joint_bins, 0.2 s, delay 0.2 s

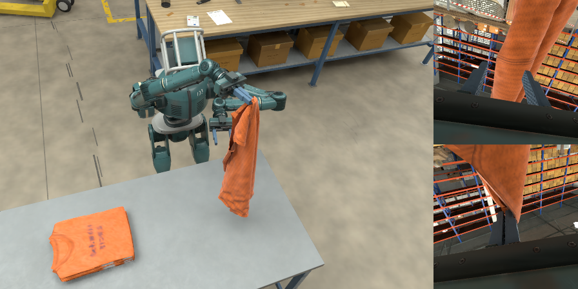R joints 138 -1 -85 42 -107 50 36, 592 53 1630, 94 34 0, -34 94 -7, 2. L joints 104 39 -86 141 -157 88 90, 452 60 1252, 96 -24 -12, 24 97 -1, 60. Torso joints 436. Base. Camera 1332 -424 2407, -58 30 -76, 36 93 9

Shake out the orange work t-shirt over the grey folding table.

127 127 127 127 127 126 130 1 140 109 117 116 135 142 144 139 128 128 128 128
